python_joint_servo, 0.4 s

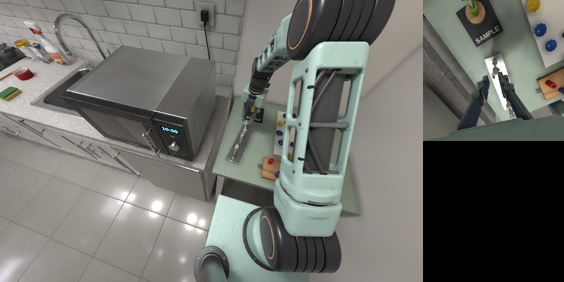R joints -16 39 -3 97 2 44 27, 535 123 122, 0 -1 -100, -25 -97 1, 26. Torso joints 450. Camera -14 155 722, 51 15 -85, 29 -96 0
arm.servo_j([-0.275, 0.688, -0.044, 1.692, 0.031, 0.766, 0.476])
arm.gripper.move(0.026)
torso.move(0.450)

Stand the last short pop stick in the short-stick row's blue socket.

arm.servo_j([-0.275, 0.745, -0.042, 1.697, 0.034, 0.704, 0.475])
